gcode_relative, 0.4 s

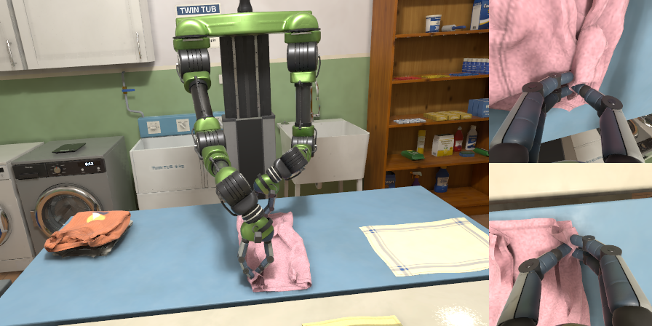R 734 -77 885, 25 -15 -96, -2 -99 15, 0, tips 0 -7 144, 12 7 146, -12 8 146. L 406 -24 892, 0 -29 -96, 1 -96 29, 0, tips 0 8 145, 12 -4 146, -12 -3 146. Base. Camera 1541 -138 1458, -95 6 -31, 8 99 -6

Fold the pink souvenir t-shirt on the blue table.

T1 G91 G1 X0.0 Y0.0 Z0.0 A0.0 B0.0 C0.0 S35.5
T1 M100 (thumb) 0.0 -37.0 10.7
T1 M100 (index) 0.0 30.7 6.4
T1 M100 (middle) 0.0 30.1 6.5
T2 G91 G1 X0.0 Y0.0 Z0.0 A0.0 B0.0 C0.0 S38.5
T2 M100 (thumb) 0.0 37.0 10.2
T2 M100 (index) 0.0 -33.3 6.4
T2 M100 (middle) 0.0 -34.5 7.3
